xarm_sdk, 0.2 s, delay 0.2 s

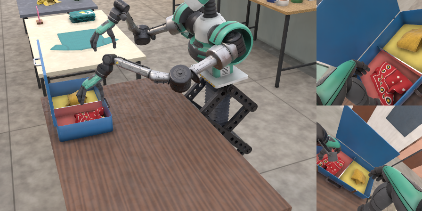R 528 -196 297, 0 -1 -100, 100 -5 0, 84, tips 15 -3 124, 21 96 125, 4 96 125, -12 97 121, -28 97 106. L 660 11 130, 0 7 -100, -97 25 2, 78, tips 15 -1 124, 21 -95 125, 4 -93 125, -13 -94 122, -27 -91 109. Base. Camera 930 1539 960, -32 -81 -50, -93 38 -2
right.set_servo_cartesian([528.3, -196.0, 297.1, 179.8, 0.6, 87.2])
right.set_gripper_position(742)
right.move_thumb(14.9, -2.8, 124.3)
right.move_index(21.2, 96.1, 125.0)
right.move_middle(3.7, 96.0, 125.0)
right.move_ring(-12.4, 96.5, 121.3)
right.move_little(-27.9, 97.0, 106.1)
left.set_servo_cartesian([660.0, 10.7, 129.6, 179.0, 3.7, -104.8])
left.set_gripper_position(691)
left.move_thumb(14.9, -1.1, 124.0)
left.move_index(21.0, -95.0, 125.2)
left.move_middle(3.9, -93.2, 125.0)
left.move_ring(-12.6, -93.9, 121.7)
left.move_little(-26.7, -90.8, 108.5)
base.move(0.0, 0.0, 0.0)

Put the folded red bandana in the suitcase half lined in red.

right.move_thumb(14.6, -3.3, 124.2)
right.move_index(21.1, 96.2, 125.0)
right.move_middle(3.8, 96.1, 125.0)
right.move_little(-27.8, 97.2, 106.5)
left.set_servo_cartesian([671.1, 4.4, 131.0, 181.8, 9.9, -122.2])
left.set_gripper_position(675)
left.move_thumb(14.8, -1.2, 123.9)
left.move_index(21.0, -92.1, 125.0)
left.move_middle(3.9, -92.6, 125.0)
left.move_ring(-12.6, -92.4, 121.8)
left.move_little(-27.5, -94.2, 107.1)
